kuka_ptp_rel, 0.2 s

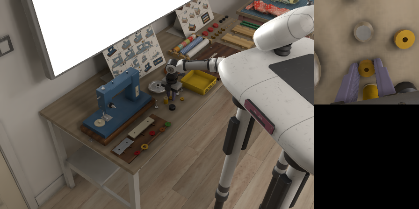R joints 33 82 -102 83 83 -78 -68, 802 89 13, 0 0 -100, -86 -50 0, 24. Torso joints 635. Base. Camera -520 745 1266, 69 -29 -66, -39 -92 0

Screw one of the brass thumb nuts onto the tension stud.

PTP_REL {A1 0.25, A2 0.63, A3 0.63, A4 0.63, A5 0.42, A6 -0.74, A7 0.19}
GRIP(18.0)
